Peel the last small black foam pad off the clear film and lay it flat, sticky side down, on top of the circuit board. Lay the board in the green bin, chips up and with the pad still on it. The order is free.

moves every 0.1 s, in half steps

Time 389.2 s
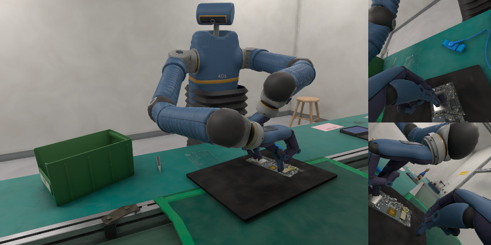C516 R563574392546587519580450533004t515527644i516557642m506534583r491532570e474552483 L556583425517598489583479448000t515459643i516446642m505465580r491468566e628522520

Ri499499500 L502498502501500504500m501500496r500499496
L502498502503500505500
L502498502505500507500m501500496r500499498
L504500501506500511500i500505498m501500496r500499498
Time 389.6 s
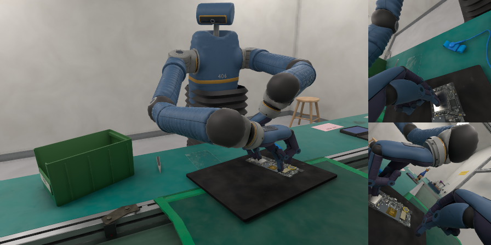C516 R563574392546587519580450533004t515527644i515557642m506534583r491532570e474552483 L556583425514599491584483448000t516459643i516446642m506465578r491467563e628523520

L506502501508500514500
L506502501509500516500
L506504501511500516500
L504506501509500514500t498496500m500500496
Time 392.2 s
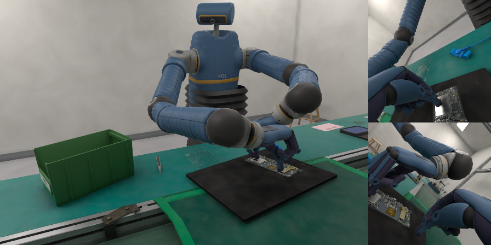C516 R563574392546587519580450533003t516527644i515557642m506534583r491532570e474552483 L555583426490599506584512447000t516459643i516447642m506466576r491467562e625527520

hold
L501494504
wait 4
L501496504
hold
hold
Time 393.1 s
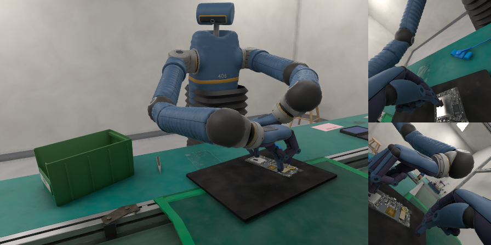C516 R563574392546587519580450533004t516527644i515557642m506534583r491532570e474552483 L555582426489599506584512447000t516459643i516447642m506466576r491467563e625527520

L499502506
L498506508i500502499
L499508506
L499506504
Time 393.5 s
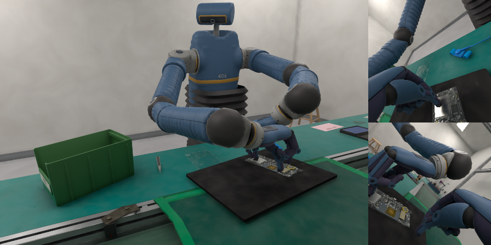C516 R563574392546587519580450533004t516527644i515557642m506534583r491532570e474552483 L554583426490599506584512447000t516459643i515447642m506466576r491467563e625528520

L499504504i500503499
L501502504
hold
hold
hold
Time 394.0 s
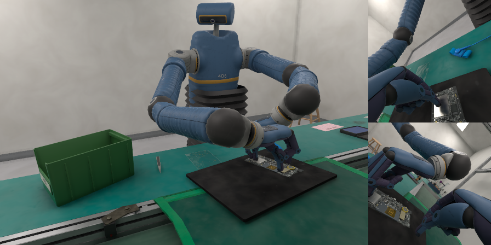C516 R563574392546587519580450533004t516527644i515557642m506534583r491532570e474552483 L554584426490599506584512447000t516459643i515446642m506466576r491467563e625528520

L501494504
L501484504t499499500
L501466504t499503500i500501499m500500499r500500502
L503448505t499510501i500499500m500500502r500501505e491474496
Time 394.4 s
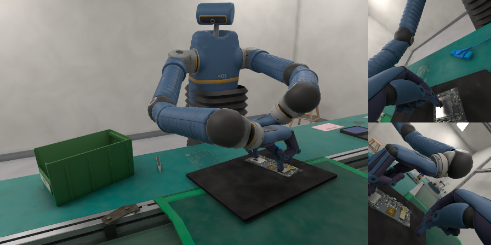C516 R563574392546587519580450533004t516527644i515557642m506534583r491532570e474552483 L554582426489599506584512447000t516459643i515447642m506466576r491467564e626527520

L514428513500498498500t499514501i500497500m500500503r500502506e514464501
L528416522499494496500m500500503r500501505e542458504
L548422534497490495500e577460513
L565442545497486493500e597472523
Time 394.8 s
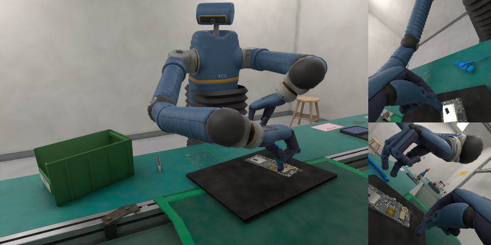C516 R563574392546587519580450533004t516527644i515557642m506534583r491532570e474552483 L558567429492600504586509450000t517469644i515444642m506468579r491469570e639518522

L575464553498484491500e604486531
R502496502 L577476554498484489500e601490538
L581478555498484489500e596488541
L581480557498484491500e593488545
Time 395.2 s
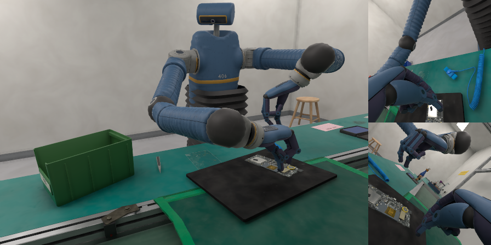C516 R563574392546587519580450533004t516527644i515557642m506534583r491532570e474552483 L575561439499600501592502460000t517470644i515444642m506468579r491468571e664513530

L581480557496484491500e588486548
R499496504 L581482555498484491500e580486548
L581480555498484491500e574484549
L577482554498484491500e571486553
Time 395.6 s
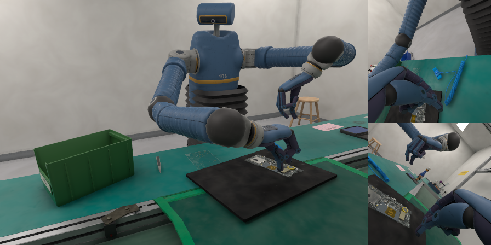C516 R563574392546587519580450533004t516527644i515557642m506534583r491532570e474552483 L592557451506600498596494471000t517470644i515444642m506468579r491468571e684509542

L568482548498486491500e558486546
L557486540498488491500e542490535
L543488529499492494500e530494526
L530490522499494496500
